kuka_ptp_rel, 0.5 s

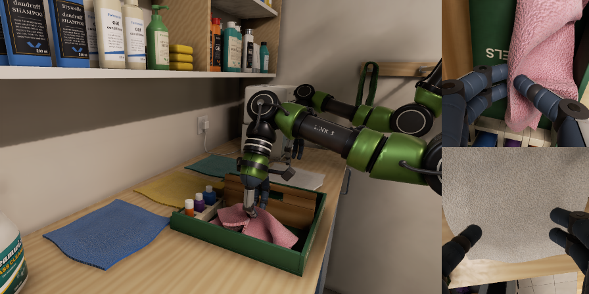R joints 15 14 89 42 -104 94, 549 -270 82, 0 1 -100, -14 -99 -1, 71, tips 0 -45 145, 12 44 147, -12 43 146. L joints -12 14 89 -31 -106 -88, 544 157 73, 0 -17 -99, 3 98 -17, 3, tips 0 7 145, 12 -13 146, -12 -13 146. Torso joints 757. Base. Camera 371 696 386, 43 -86 -27, -89 -45 2

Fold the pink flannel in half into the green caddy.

R: GRIP(71.8)
L: PTP_REL {A1 -1.42, A2 0.35, A3 -1.13, A4 0.15, A5 -0.04, A6 1.66}
L: GRIP(0.0)
